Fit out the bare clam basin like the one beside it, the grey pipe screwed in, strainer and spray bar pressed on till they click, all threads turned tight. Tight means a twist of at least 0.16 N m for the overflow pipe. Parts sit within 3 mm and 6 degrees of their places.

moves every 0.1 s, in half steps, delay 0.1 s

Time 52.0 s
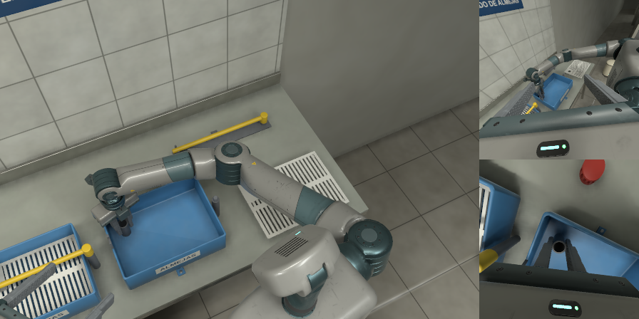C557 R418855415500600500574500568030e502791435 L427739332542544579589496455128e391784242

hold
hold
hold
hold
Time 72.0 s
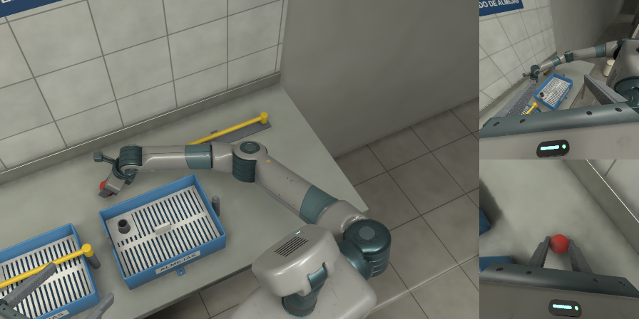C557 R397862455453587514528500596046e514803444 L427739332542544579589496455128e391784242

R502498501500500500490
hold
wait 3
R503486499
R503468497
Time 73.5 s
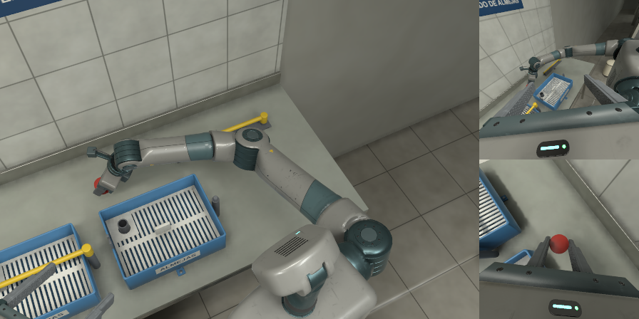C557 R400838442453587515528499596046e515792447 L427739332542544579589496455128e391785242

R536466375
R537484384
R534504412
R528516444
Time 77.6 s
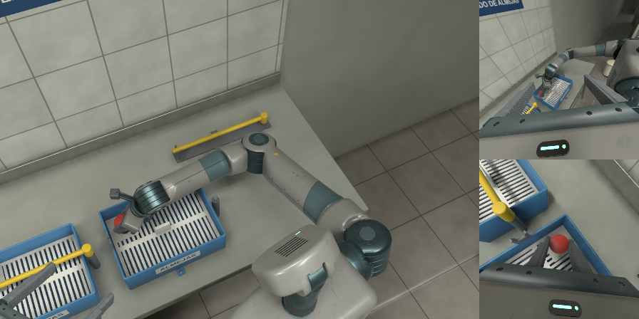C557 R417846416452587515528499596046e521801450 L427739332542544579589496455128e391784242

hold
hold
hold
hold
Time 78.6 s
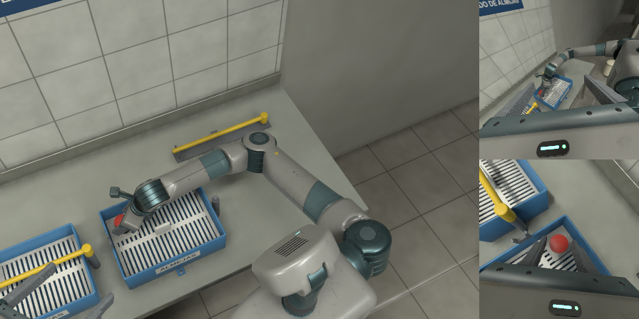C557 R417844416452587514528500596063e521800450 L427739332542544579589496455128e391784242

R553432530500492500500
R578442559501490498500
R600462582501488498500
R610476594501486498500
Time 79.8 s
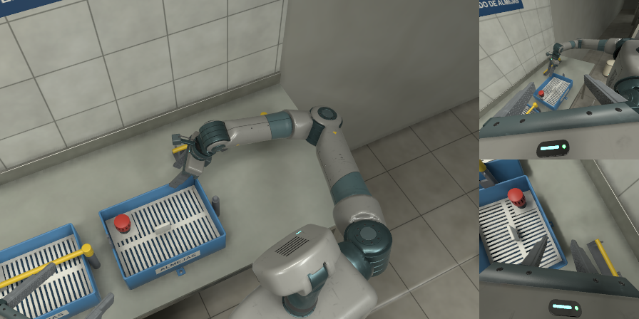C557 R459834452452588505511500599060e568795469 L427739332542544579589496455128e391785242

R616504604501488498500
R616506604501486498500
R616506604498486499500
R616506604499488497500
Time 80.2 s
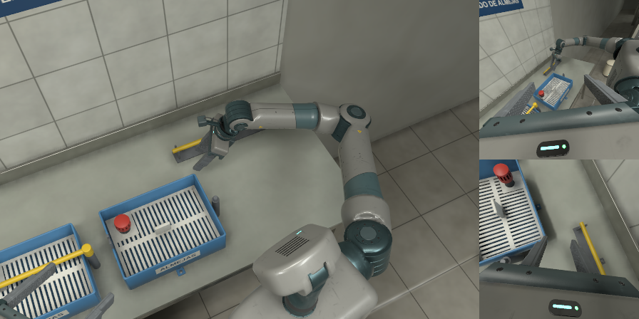C557 R476835468453588502504499600060e589793470 L427739332542544579589496455128e391785242

R616504604500488500500
R616504604501488498500
R616506604501488498500
R616506604501488498500
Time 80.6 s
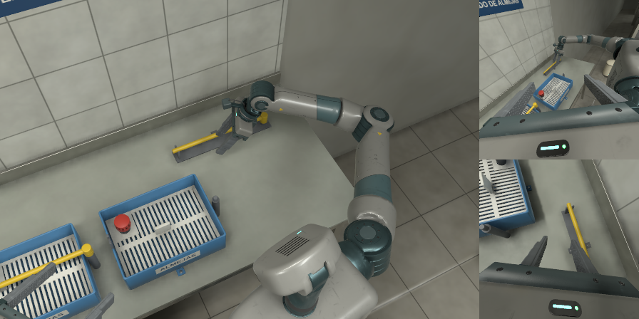C557 R493836484453588499497500600060e605792468 L427739332542544579589496455128e391785242

R616506604501488498500
R614504604500486500500
R614504604500486500500
R616508602501486498500
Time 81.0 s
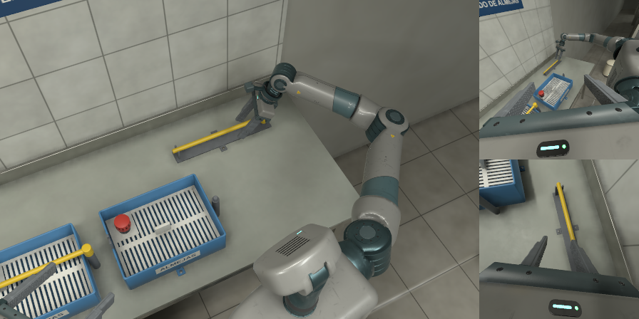C557 R510837501454589495490500600060e615791465 L427739332542544579589496455128e391785242

R614510604501488498500
R612516601501488498497e509490497
R602528596501486498500
R586540584503486499500
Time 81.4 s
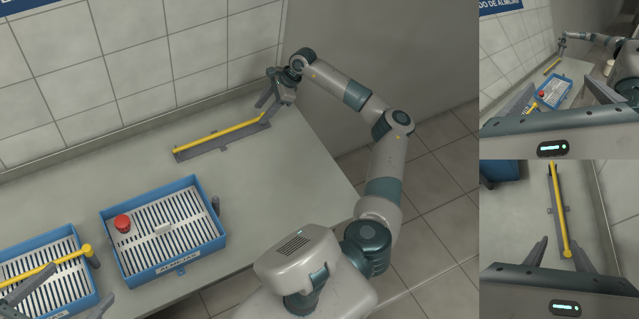C557 R527839517455589492483501599057e618790464 L427739332542544579589497455128e391785242

R555548558
R524546531503494499500
R505532510
hold
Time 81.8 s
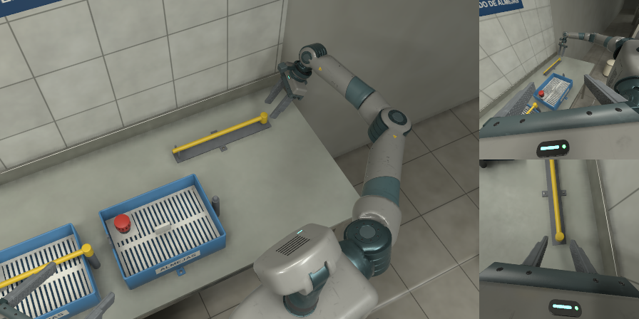C557 R535846526455589490478500598057e616791465 L427739332542544579589497455128e391785242

hold
R499500497
hold
hold
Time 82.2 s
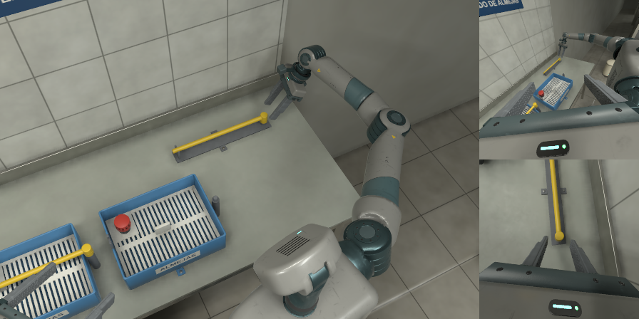C557 R534847526456589490478500597057e616792465 L427739332542544579589497455128e391785242

hold
hold
hold
R499498497
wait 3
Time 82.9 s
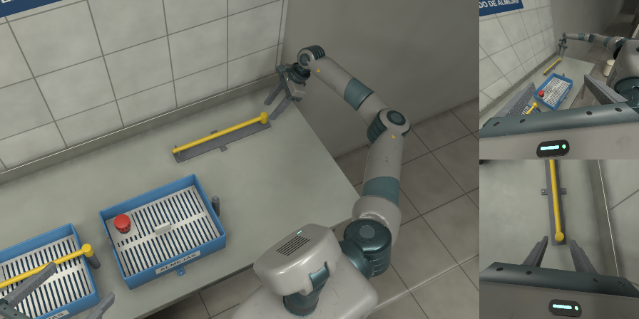C557 R534848526456589490478500597057e616792465 L427739332542544579589497455128e391785242

hold
R497504497
R493514496500500500493
R487526496
R481538494500500500487
R479544493
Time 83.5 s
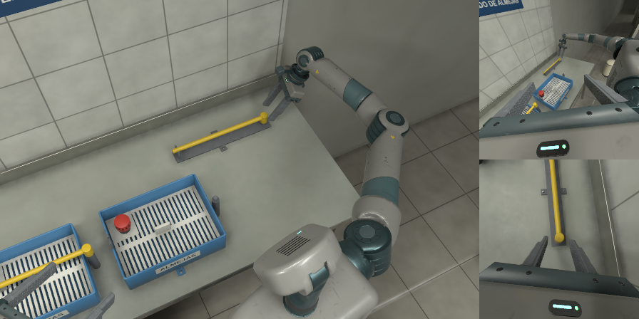C557 R533849526456589490478500597057e615793465 L427739332542544579589497455128e391785242

R479546493500500500484
R481540494
R485532495
R489522496
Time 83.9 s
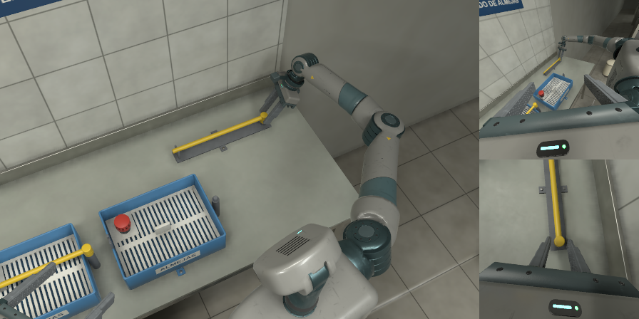C557 R530856525456589490478500597041e613796465 L427739332542544579589496455128e391785242

hold
hold
R501498498500500500460
hold
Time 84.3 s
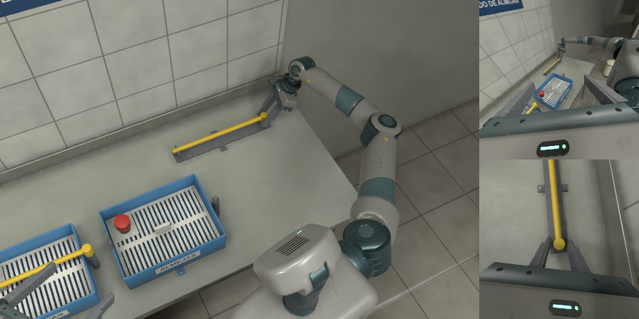C557 R528859525456589490478500597041e612797465 L427739332542544579589497455128e391785242

hold
R503498499
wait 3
R501484498
R501468496
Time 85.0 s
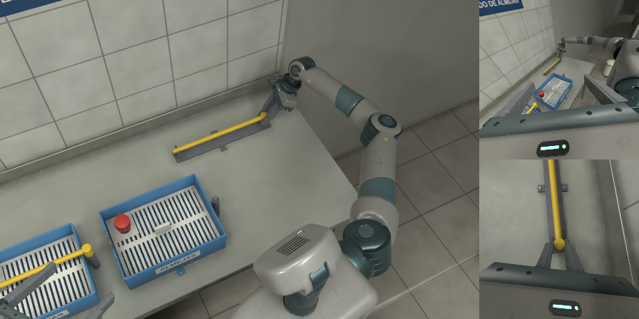C557 R528859525456589490478500597025e612797465 L427739332542544579589497455128e391785242

R496444486
R488426471
R475420441
R459424411
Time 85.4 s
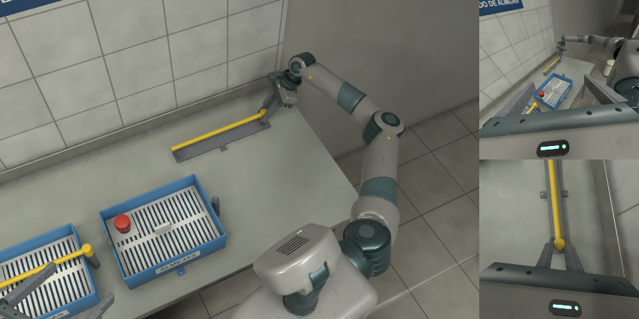C557 R527851523456589490478500598025e613795465 L427739332542544579589496455128e391785242

R451434385
R444446373
R442452366
R440458365
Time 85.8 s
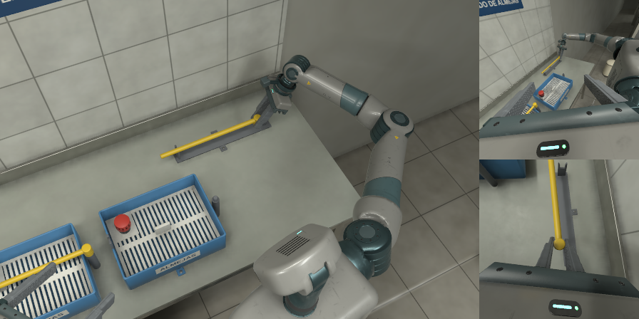C557 R520842506457590491478499598025e618792464 L427739332542544579589497455128e391785242

R439460363
R439462363e494488504
R439462363
R441464363
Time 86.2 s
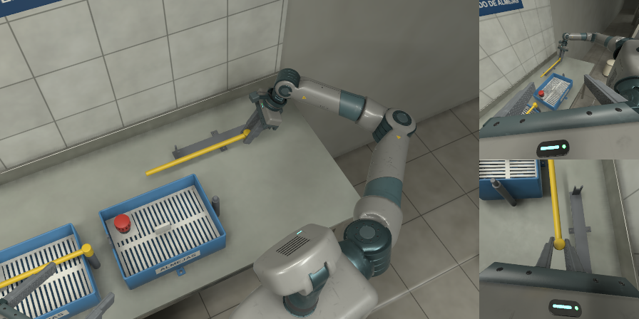C557 R511836486456590491478499598025e619790464 L427739332542544579589496455128e391785242

R441464363
R441464363
R441464363
R441466363
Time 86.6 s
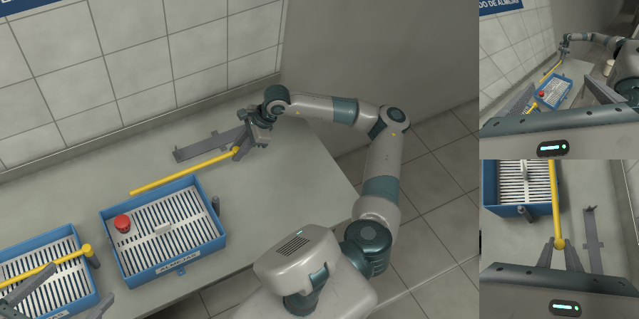C557 R502831465456590491478500598025e615789466 L427739332542544579589496455128e391785242

R441468363
R440474365
R445490371
R451508385e418510514
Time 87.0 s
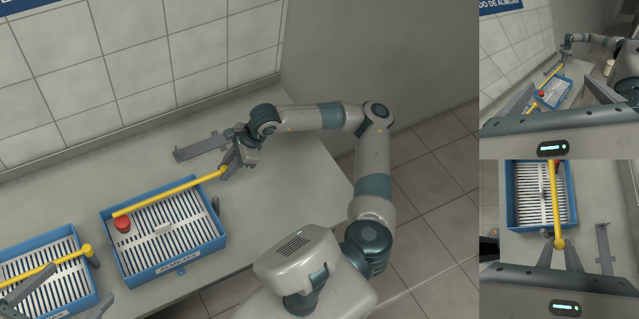C557 R492826445456589490478500598025e603788469 L427739332542544579589496455128e391785242

R467526418e441516506
R482534452
R496528480
hold
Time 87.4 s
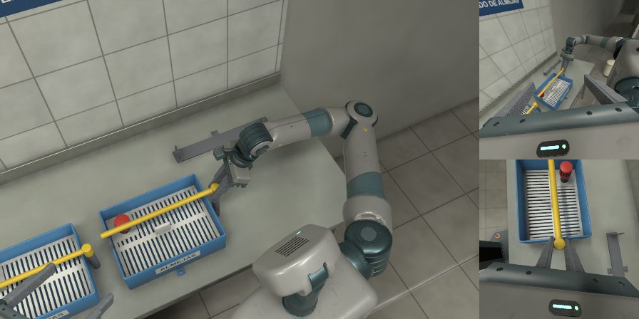C557 R487830432456589490478500597025e593790470 L427739332542544579589496455128e391785242

R503504499
hold
hold
R502510501499500502500
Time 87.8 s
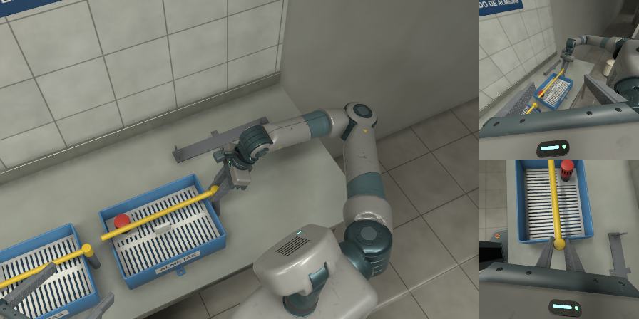C557 R487831432456589490478500597025e593791470 L427739332542544579589496455128e391785242

R502520501
R504528501
R503528499499502502500
R503520499
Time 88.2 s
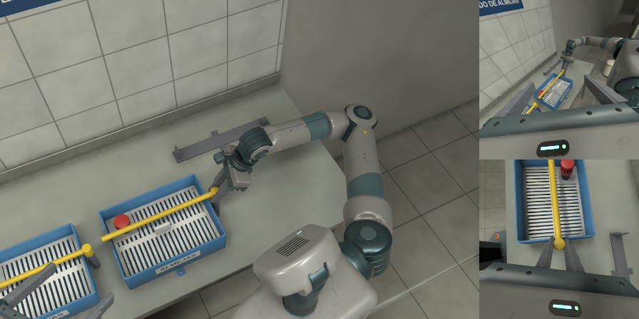C557 R487834432456589490478500597025e593793470 L427739332542544579589496455128e391785242

hold
hold
hold
hold
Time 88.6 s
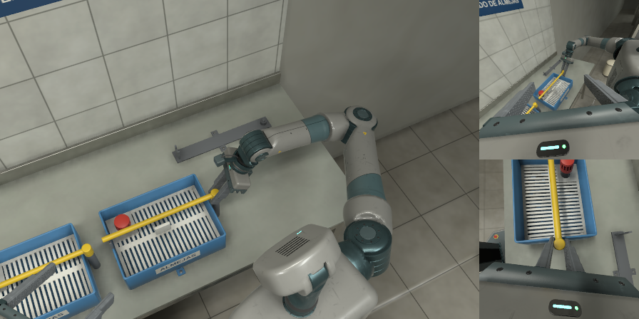C557 R487837432456589490478500598025e594795470 L427739332542544579589496455128e391785242

hold
hold
R504498499
R506498502
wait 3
R503506499
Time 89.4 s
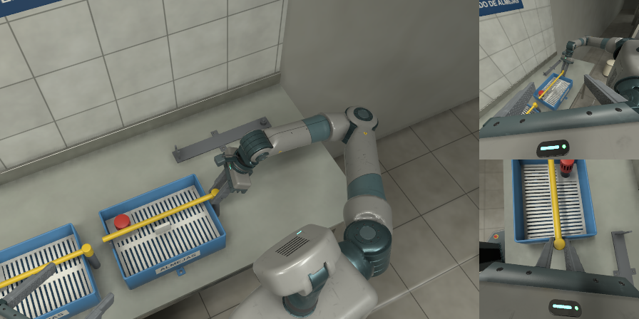C557 R487837432456589490478501598025e594795469 L427739332542544579589496455128e391785242

R503514499
R503522499
R503524499
R502524501
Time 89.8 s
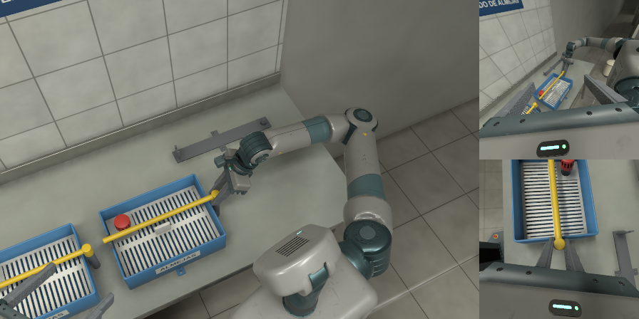C557 R487839432456589490478501598025e594796469 L427739332542544579589496455128e391785242

R504526499
R504528499
hold
hold
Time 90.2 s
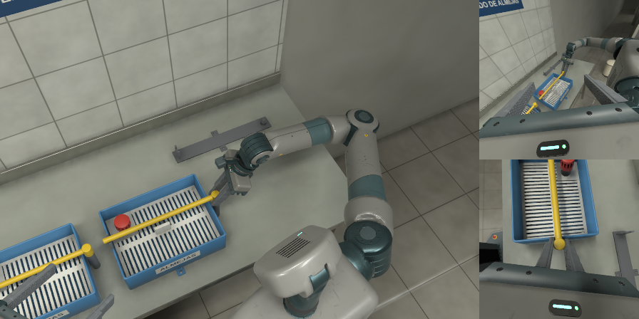C557 R487839432454588490478500598025e595797469 L427739332542544579589497455128e391785242

hold
R504518501
R504510501
R504502501
R504496501
R504494499
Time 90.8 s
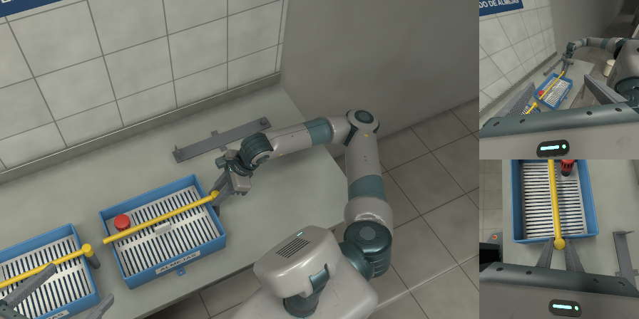C557 R487839432454588490478500598025e595797469 L427739332542544579589496455128e391785242

hold
hold
hold
R504496501499500497518
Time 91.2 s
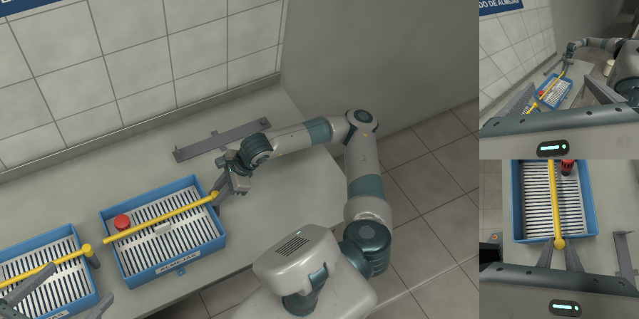C557 R487839432455589490478500598025e595797469 L427739332542544579589496455128e391785242

R504496501499500497521
R506488500
R508478501500500500507
R516452501
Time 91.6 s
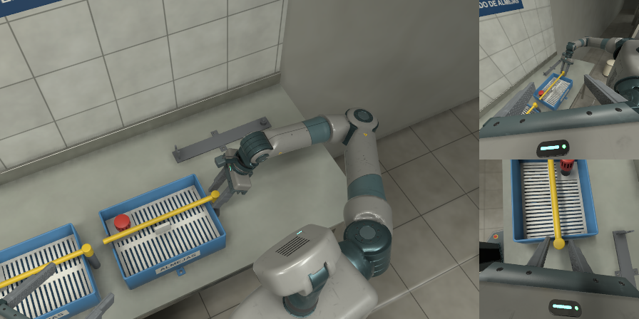C557 R487838432456589489478501598053e595796469 L427739332542544579589497455128e391785242

R524424504500500500509e515452507
R535404501e521436507
R547394498500500500509
R563396495
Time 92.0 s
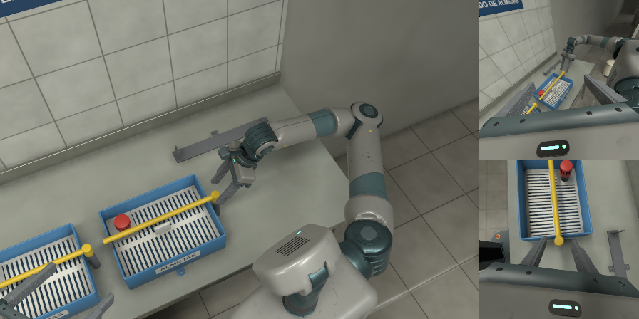C557 R490827433455589490478501598071e596790470 L427739332542544579589496455128e391785242

R576400491500500500509
R590412487
R600422484500498500507
R602434482
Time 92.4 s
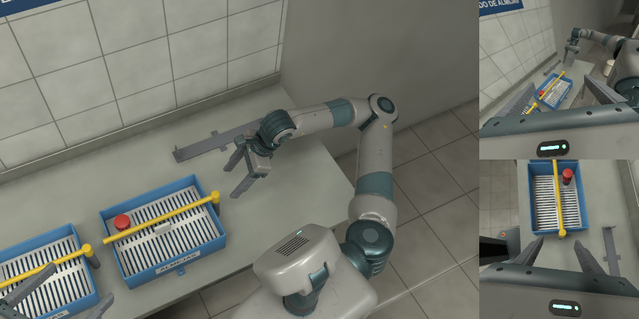C557 R501813432455589490479500598087e604781469 L427739332542544579589496455128e391785242

R597442481
R579454483
R559466487
R536480493
